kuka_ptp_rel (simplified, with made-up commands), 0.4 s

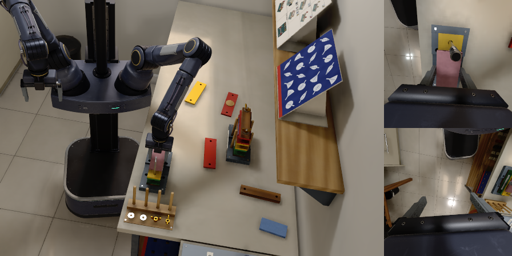R joints -9 6 6 96 -20 84 18, 391 -213 382, 0 0 -100, 0 100 0, 110. L joints 26 44 30 102 -55 53 22, 471 232 102, 0 1 -100, 26 96 0, 56. Torso joints 568. Base. Camera 1623 23 1535, -66 19 -72, 15 98 13

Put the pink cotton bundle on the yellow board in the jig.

L: PTP_REL {A1 -0.05, A2 0.07, A3 -0.09, A4 0.10, A5 -0.10, A6 -0.13, A7 0.13}
L: GRIP(68.1)
